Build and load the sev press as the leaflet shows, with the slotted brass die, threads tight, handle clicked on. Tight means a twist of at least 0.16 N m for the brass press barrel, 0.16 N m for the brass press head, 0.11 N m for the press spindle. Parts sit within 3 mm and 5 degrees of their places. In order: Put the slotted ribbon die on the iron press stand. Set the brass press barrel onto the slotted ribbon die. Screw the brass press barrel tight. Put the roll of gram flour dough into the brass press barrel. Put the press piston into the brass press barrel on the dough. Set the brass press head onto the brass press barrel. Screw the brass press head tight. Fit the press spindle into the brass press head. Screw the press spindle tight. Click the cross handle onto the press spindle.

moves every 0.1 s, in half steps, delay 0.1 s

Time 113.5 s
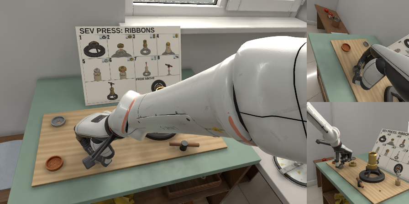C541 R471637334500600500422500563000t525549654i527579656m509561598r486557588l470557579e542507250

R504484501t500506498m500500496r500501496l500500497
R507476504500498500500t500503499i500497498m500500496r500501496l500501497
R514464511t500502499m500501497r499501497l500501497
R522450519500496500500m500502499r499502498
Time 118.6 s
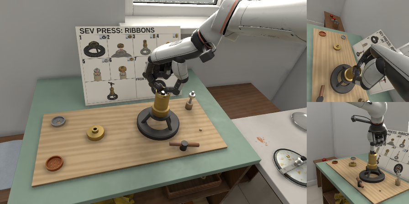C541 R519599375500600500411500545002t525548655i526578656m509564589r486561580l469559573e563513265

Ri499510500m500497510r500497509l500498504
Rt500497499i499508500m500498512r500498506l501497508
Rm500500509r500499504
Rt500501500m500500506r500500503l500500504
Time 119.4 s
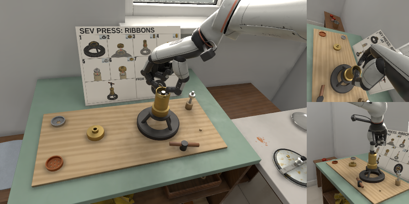C541 R519598375500600500411500545010t524544655i525590657m509561604r486558589l469556582e564513265

R499450498r500500503
R499456498r500499502
R501470498
R501486498
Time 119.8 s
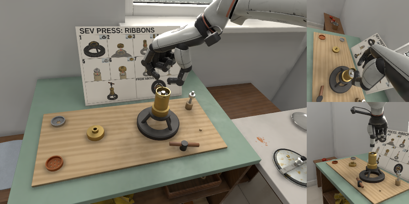C541 R519589375500600500411500545010t524544655i525590657m509562605r486557593l470556584e564511263

hold
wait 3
Rt500499502i499502503m499500502
Rt500491510i498514514m499501517
Rt499471521i500533522m498513545
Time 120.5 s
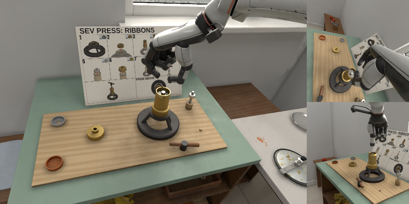C541 R519588375500600500411500545012t524543656i524591659m509561606r486557593l470556584e564511263

Rt500453520i505548517m498554566
Rt498452509i507538506m498582553
Rt498469499m501572526
Rt498486497i506509498m502539504
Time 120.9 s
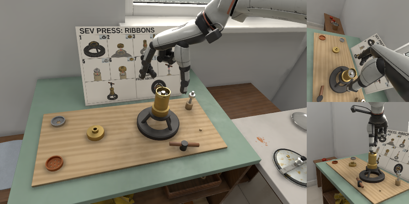C541 R519588375500600500411500545119t523493677i529642679m506625678r486557593l470556584e564511263

Rm503513500
Ri503504499m501504500
hold
hold
R490496495t500505501i500492501m500494499
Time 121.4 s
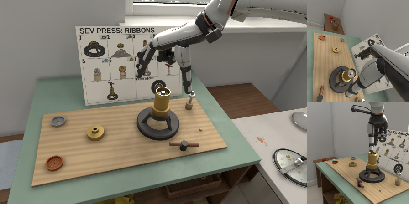C541 R519588375500600500411500545136t522484675i534649677m509649678r486557593l470556584e564511263

R477496492500498500500t500511501i500488501m500489499
R458498485500496500500t500513501i500488500m500489499
R444500479500496500500t500513500i500489499m500488500
R428500473502494499500t499512500i500488500m500487501
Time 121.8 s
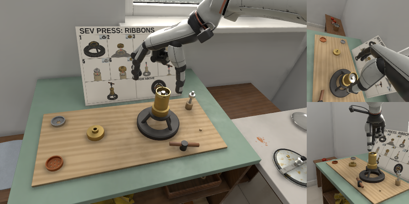C541 R513588373500600500410500543119t522496677i533635678m509638677r486557593l470556584e562511263

R418502470502494499500t499513500i500487500m500487500
R416514470500494500500t500514500i500486500m500488500
R421526471500492500500t500512500i500495500m500488500
R428546473501492502500t500504500i500494500m500495500
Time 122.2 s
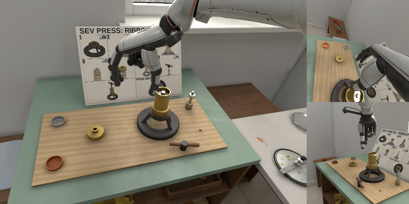C541 R495590367501600500408501539086t521513677i533619678m508622678r486557593l470556584e556511261

R435556477501494502500t500503500m500495500
R439570478501494502500i500497500m501500500
R442574479501492502500t500506500i500497500m500497500r500500497l500500498
R444578479501492502500t500500501i500499500m501500500r500500501l500500501
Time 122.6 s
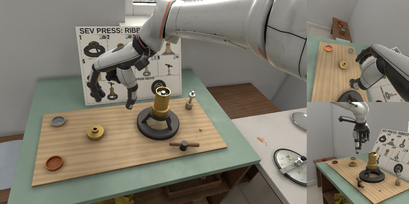C541 R480604363501600500406501534078t521517677i533615678m509617678r486557593l470556584e549514262

R448574480501494502500t500504500i500497500m500497500r500500499l501500500
R455562482501494502500t500498500i500501500m500499500r500500502l501500502
R463552486
R474536491502498501500t500498500
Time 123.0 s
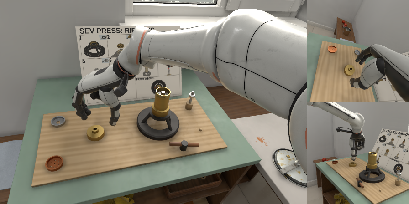C541 R469619359501600499404501529074t521519677i533614678m509615678r486557593l470556584e543520266

R485522492
R494508495
hold
hold
